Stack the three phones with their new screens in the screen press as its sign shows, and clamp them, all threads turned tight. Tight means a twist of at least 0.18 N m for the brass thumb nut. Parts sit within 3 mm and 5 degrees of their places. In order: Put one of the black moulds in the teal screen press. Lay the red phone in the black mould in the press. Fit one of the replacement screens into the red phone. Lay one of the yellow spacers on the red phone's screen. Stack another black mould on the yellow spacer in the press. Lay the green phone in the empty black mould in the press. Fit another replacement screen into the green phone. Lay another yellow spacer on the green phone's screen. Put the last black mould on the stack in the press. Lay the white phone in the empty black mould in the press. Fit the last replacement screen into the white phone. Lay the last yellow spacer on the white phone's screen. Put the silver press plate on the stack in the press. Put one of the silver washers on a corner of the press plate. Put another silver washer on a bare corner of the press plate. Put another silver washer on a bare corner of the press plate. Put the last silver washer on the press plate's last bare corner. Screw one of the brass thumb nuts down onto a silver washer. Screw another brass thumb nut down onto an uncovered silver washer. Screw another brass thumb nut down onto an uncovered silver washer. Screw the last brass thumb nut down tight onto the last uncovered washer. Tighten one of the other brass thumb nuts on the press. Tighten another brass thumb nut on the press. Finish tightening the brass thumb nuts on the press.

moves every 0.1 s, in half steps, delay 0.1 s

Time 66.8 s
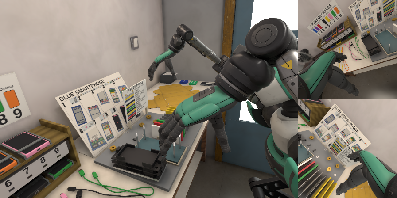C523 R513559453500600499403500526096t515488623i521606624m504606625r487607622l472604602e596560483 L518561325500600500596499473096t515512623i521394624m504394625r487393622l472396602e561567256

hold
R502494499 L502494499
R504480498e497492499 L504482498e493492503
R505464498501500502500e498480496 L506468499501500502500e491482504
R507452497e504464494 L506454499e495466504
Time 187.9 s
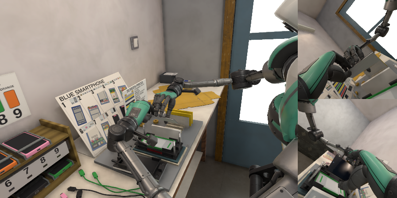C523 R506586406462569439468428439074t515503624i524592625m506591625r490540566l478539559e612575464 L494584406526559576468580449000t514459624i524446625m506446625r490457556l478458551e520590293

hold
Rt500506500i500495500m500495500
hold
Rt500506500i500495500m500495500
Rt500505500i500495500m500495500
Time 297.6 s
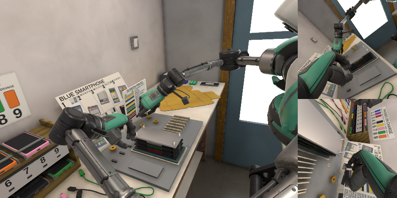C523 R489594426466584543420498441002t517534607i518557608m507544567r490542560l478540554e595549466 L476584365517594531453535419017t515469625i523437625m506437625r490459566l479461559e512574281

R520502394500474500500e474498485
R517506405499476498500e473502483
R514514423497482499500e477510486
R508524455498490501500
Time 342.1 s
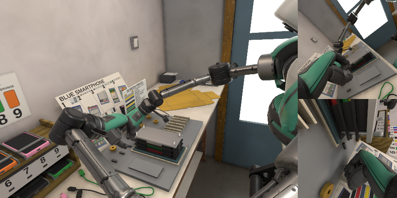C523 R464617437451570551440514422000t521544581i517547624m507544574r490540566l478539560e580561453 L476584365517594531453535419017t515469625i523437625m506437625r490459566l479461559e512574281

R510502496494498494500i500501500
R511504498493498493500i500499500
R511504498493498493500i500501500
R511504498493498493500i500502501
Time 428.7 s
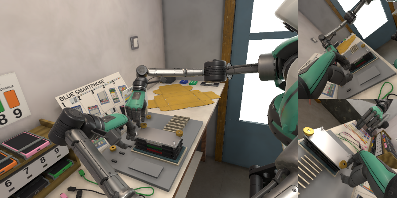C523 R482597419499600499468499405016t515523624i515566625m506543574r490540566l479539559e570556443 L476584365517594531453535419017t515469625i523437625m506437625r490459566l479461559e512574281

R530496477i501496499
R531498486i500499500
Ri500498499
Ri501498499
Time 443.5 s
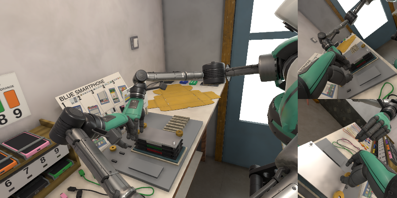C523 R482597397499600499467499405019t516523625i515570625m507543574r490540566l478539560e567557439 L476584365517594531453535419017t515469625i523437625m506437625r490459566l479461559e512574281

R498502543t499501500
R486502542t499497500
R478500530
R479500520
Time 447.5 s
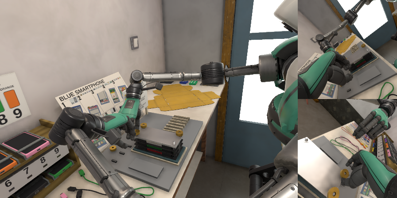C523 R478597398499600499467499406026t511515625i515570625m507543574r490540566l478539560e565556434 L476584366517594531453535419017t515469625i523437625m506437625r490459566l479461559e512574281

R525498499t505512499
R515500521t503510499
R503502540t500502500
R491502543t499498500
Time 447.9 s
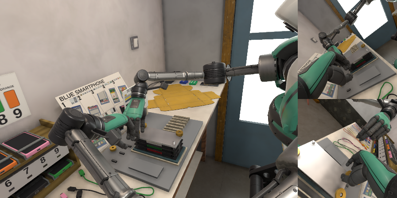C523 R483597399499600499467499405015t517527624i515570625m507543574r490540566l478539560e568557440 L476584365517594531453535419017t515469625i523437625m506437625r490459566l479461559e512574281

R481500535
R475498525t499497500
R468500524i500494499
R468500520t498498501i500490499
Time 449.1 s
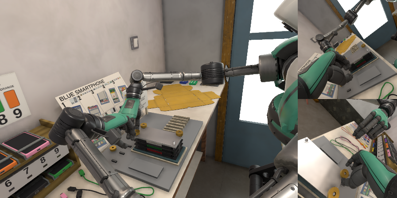C523 R478597398499600499467499406026t511515625i515569626m507543574r490540566l478539560e565556435 L476584365517594531453535419017t515469625i523437625m506437625r490459566l479461559e512574281

R525500499t505512499
R515500521t502510499
R502500538t500502500
R491500543t499498500
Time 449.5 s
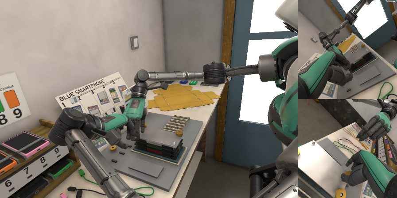C523 R483597399499600499467499405014t517527624i515569626m507543574r490540566l478539560e568558441 L476584365517594531453535419017t515469625i523437625m506437625r490459566l479461559e512574281

R480500536t498496500
R477500524t499497500
R482500516i499494499
Ri499491498
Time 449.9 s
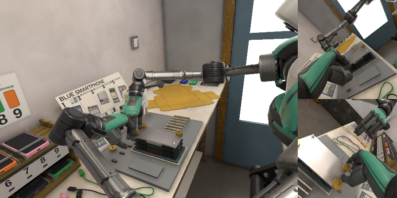C523 R479597404499600498468498405021t515524624i515577626m507543574r490540566l478539560e567556438 L476584365516594531453535419017t515469625i523437625m506437625r490459566l479461559e512574281

Ri500489498
R502500508i501488498
Ri502487498
Ri502485498
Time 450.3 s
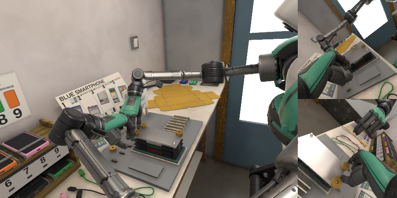C523 R478597405499600499468498405022t515523624i513577626m507543574r490540566l478539560e566556437 L476584365517594531453535419017t515469625i523437625m506437625r490459566l479461559e512574281

R501500509i503484498
R491500515i503483498
R480500517i503482497
R479500501i502482497
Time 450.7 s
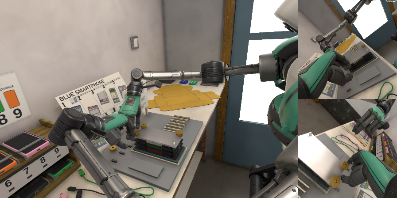C523 R477597406499600499467498406021t515523624i515575626m507543574r490540566l478539560e565555436 L476584365517594531453535419017t515469625i523437625m506437625r490459566l479461559e512574281

R487500480i502485497
R499498463
R510496459i501497499
R520498464i500502500
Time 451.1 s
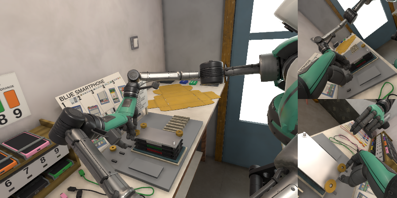C523 R475597402499600499467499406012t515523624i517558623m507543574r490540566l478539560e562554430 L476584365517594531453535419017t515469625i523437625m506437625r490459566l479461559e512574281

R529498475i499508502e522512536
R533500477t504505500i498510502e523512538
R532498480t508508500i499509502e523512533
R527500498t509511500i499505501e519510528
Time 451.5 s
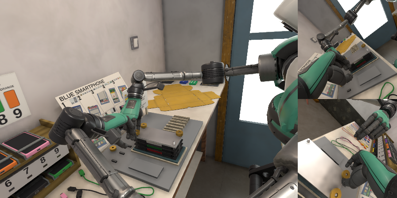C523 R480597398499600499467499406025t510515625i516566625m507543574r490540566l478539560e566556437 L476584366517594531453535419017t515469625i523437625m506437625r490459566l479461559e512574281

R517498520t505511499
R504500537t501504499
R492500540t498499500
R480500536
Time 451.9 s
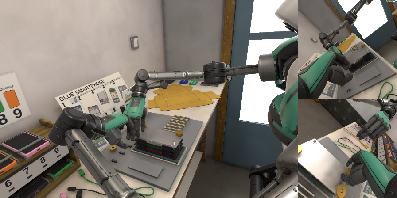C523 R482597402499600499467499405015t517527624i515570626m507543574r490540566l478539560e569557441 L476584365516594531453535419017t515469625i523437625m506437625r490459566l479461559e512574281

R477500524t498497500
R481500519
Ri499492499
Ri499490498
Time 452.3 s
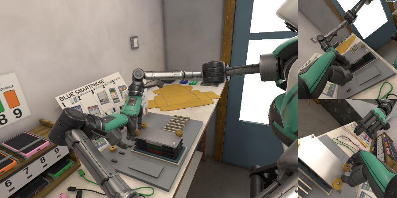C523 R479597405499600499468498405022t515524624i515578626m507543574r490540566l478539560e566556437 L476584364516594531453535419017t515469625i523437625m506437625r490459566l479461559e512574281

Ri500488498
R498500508i501486497
R486500516i501485497
R475500517i501484497
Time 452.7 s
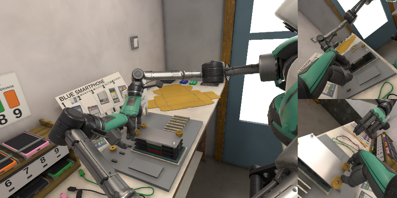C523 R478597405499600498468498405022t515523624i514577626m507543574r490540566l478539560e566555437 L476584365517594531453535419017t515469625i523437625m506437625r490459566l479461559e512574281

R476500503i501483497
R486500481i502486498
R499498463
R510496459i500498500
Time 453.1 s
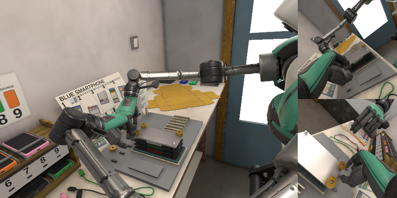C523 R474597404499600499467498406014t515523624i516561623m507543574r490540566l478539560e562553431 L476584365517594531453535419017t515469625i523437625m506437625r490459566l479461559e512574281

R520498464i500502501
R527498474i499508502
R532500476t504505500i499509502
R532500480t507509500e525510534
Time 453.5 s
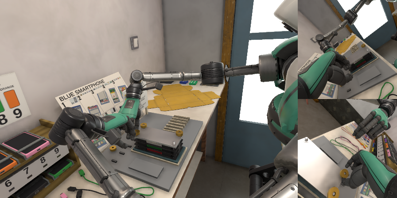C523 R478597399499600500467499406023t509515624i515565624m507543574r490540566l478539560e565556435 L476584365517594531453535419017t515469625i523437625m506437625r490459566l479461559e512574281

R527498498t508512500
R517498520t504511499i500502500
R504500537t501504499i500501500
R491502543t498498500
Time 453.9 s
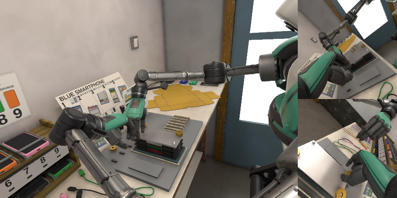C523 R483597399499600499467499405015t517527624i515570625m507543575r490540566l478539560e568557440 L476584365517594531453535419017t515469625i523437625m506437625r490459566l479461559e512574281

R480500536
R477500524
R483500518t499497500
Rt499498500i499492499
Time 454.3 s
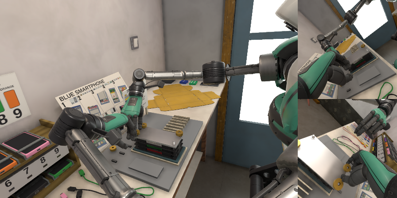C523 R479597404499600498468498405021t516525624i515577626m507543574r490540566l478539560e567556438 L476584365516594531453535419017t515469625i523437625m506437625r490459566l479461559e512574281

Ri500489499
Ri500488498
R496500509i501486498
R486500516i501484498
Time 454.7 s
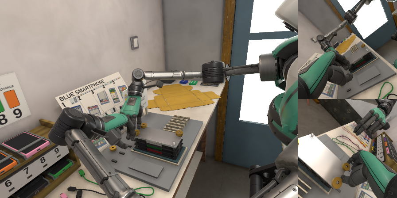C523 R479597405499600498468498405022t515523624i514578626m507543574r490540566l478539560e566556437 L476584365517594531453535419017t515469625i523437625m506437625r490459566l479461559e512574281

R475500517i501484498
R476500503i502482497
R486500481
R500498462
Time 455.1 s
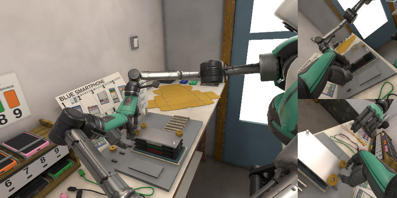C523 R475597406499600499467498406015t515523624i515563624m507543574r490540566l478539560e563553432 L476584365517594531453535419017t515469625i523437625m506437625r490459566l479461559e512574281

R512496458i500499500
R520498464i500502501
R527498474i499507502
R530500477t504505500i499509502e522512536
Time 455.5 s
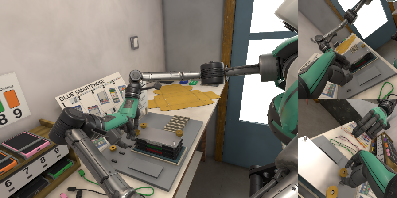C523 R477597399499600499467499406020t510517625i516561624m507543574r490540566l478539560e564555433 L476584365517594531453535419017t515469625i523437625m506437625r490459566l479461559e512574281

R532498480t507509500e521508534
R527498498t508512499
R517498520t505511499
R503500540t501503500i500501500
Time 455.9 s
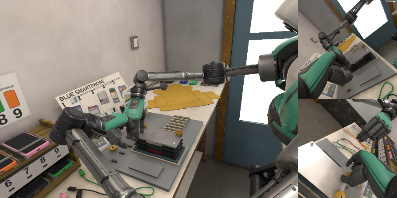C523 R482597397499600499467499405017t517525624i515569626m507543575r490540566l478539560e568557439 L476584365516594531453535419017t515469625i523437625m506437625r490459566l479461559e512574281

R491502543t498498500
R480500536
R477500524
R480500517t498497500i499495499
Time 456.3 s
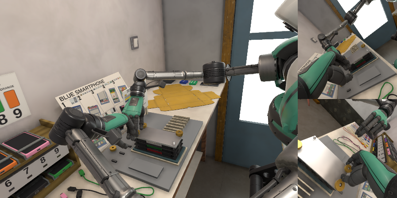C523 R481597404499600498468498405019t516526624i516576626m507543574r490540566l478539560e568557440 L476584365516594531453535419017t515469625i523437625m506437625r490459566l479461559e512574281

Ri499492499
Ri499489498
R501500509i500488498
R499500510i501487498
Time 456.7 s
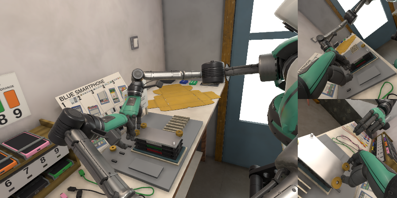C523 R479597405499600498468498405022t515523624i514577626m507543574r490540566l478539560e566556437 L476584365517594531453535419017t515469625i523437625m506437625r490459566l479461559e512574281

R486500516i501485498
R477500516i502484497
R478500502i502483497
R489500481i502486497
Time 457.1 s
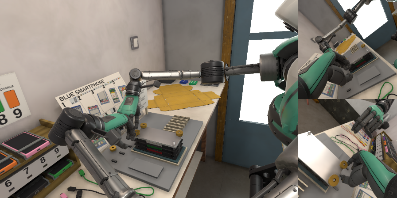C523 R475597406499600498467498406018t515523624i514570625m507543574r490540566l478539560e564554434 L476584365517594531453535419017t515469625i523437625m506437625r490459566l479461559e512574281

R510498475i501493499
R529498478t500501500i500498500
R529498487i500501500
Ri500499500
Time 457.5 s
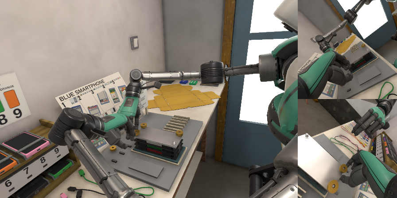C523 R477597402499600499467499406016t515523624i515565624m507543574r490540566l478539560e564555434 L476584365517594531453535419017t515469625i523437625m506437625r490459566l479461559e512574281

R507500500i501499500
Ri501499500
R498496501t500498500i501502500
R492474502501504502500i500503500
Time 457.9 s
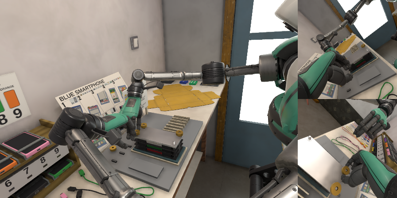C523 R479597402499600499467499406016t515524624i516567625m507543575r490540566l478539560e566556436 L476584365517594531453535419017t515469625i523437625m506437625r490459566l479461559e512574281

R479458501503510505500i500503500
R459466502507520512500i499503500e490472492
R440486502509528515500i499503500
R429500503511532519500
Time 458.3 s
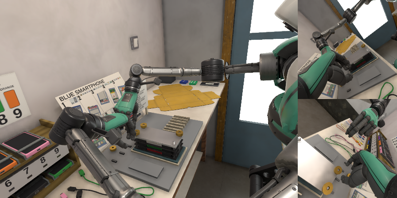C523 R472591402494600503458500409020t515522624i515571625m507543575r490540566l478539560e564552435 L476584365516594531453535419017t515469625i523437625m506437625r490459566l479461559e512574281

R429506503511532519500
R429514503511532519500
R434530503511532519500e480490460
R444562501509526515500e485500456
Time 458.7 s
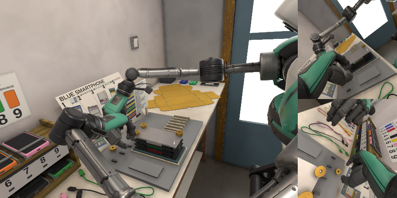C523 R458593403484598512439500421021t515522624i515572625m507543575r490540566l478539560e561550428 L476584365517594531453535419017t515469625i523437625m506437625r490459566l479461559e512574281

R460582503507518512500e487520452
R479584501e492532460
R493562500502504503500e498526473
R498534501e499516487
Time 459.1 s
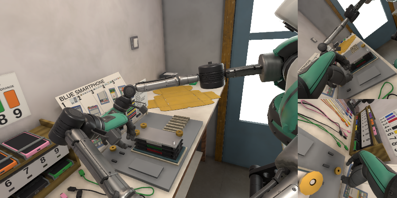C523 R451608404480596518430499428021t515522624i515572625m507543575r490540566l478539560e558552419 L476584365517594531453535419017t515469625i523437625m506437625r490459566l479461559e512574281

R500510500
hold
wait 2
R500502500
R503514501
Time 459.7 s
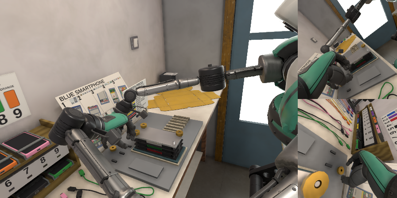C523 R450611404480596519430499429021t515522624i515572625m507543575r490540566l478539560e558555417 L476584365517594531453535419017t515469625i523437625m506437625r490459566l479461559e512574281

R503526498
R503528498
R502522499
R502512499
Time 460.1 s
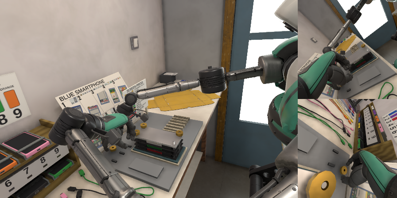C523 R451615404480596519430499429021t515522624i515572625m507543575r490540566l478539560e558557416 L476584365517594531453535419017t515469625i523437625m506437625r490459566l479461559e512574281

hold
R500500500
Rt501499500
hold
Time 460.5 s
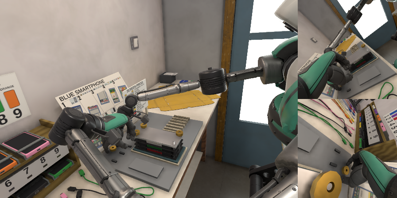C523 R451617404480596519430499429021t515522624i515572625m507543575r490540566l478539560e558557415 L476584365517594531453535419017t515469625i523437625m506437625r490459566l479461559e512574281

R501500502
hold
Rt500504500i500497500
hold
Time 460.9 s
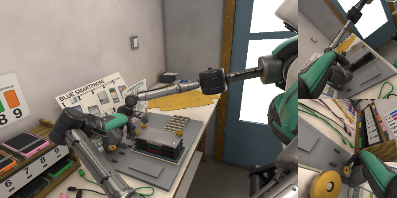C523 R451617404480596519430499429021t515522624i515572625m507543575r490540566l478539560e558557416 L476584365517594531453535419017t515469625i523437625m506437625r490459566l479461559e512574281

Ri500497500
Rt500504500i500497500
Rt500504500i500497500
Ri500496500
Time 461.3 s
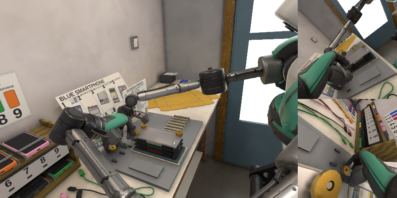C523 R451617404480596519430499429016t515525624i515569625m507543574r490540566l478539560e558557416 L476584365517594531453535419017t515469625i523437625m506437625r490459566l479461559e512574281

Rt500504500i500496500
Rt500504500i500496500
Rt501502500i501498500
Rt501506499i501494499m500500498r500500499l501501499
Rt502510497i502490497m500500497r500500497l501500497
Rt501511497i501489497m500500497
R500494500t501511497i502487497m500500497r500500497l501500497
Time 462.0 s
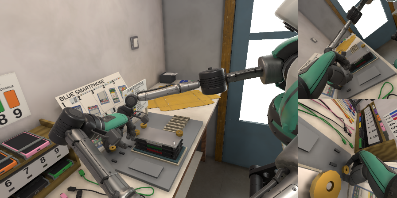C523 R451617404479596519430499429012t515528624i515567625m507543572r490540564l479539558e558557416 L476584365517594531453535419017t515469625i523437625m506437625r490459566l479461559e512574281

R502482499m500500497r500500497l501501497
R500458500t501509498i501490498m500500497
R500432500t500506499i500494499m500500497r500500497l500500498
R504408500500498500500t500505499i500495499m500500497l500501498
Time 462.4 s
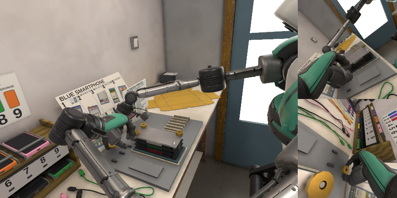C523 R451611404480596519430499429012t515528624i515566626m507543569r490540561l479540555e558556418 L476584365517594531453535419017t515469625i523437625m506437625r490459566l479461559e512574281

R510396496m500501498r500501498
R527406491500492500500t501507498i501493498l500501499e516456556
R556432480497482499500t501508498i501492498m500501499e532468579
R583462475499474498500t501510498i501490498m500501498r500501498l500501499e546484594
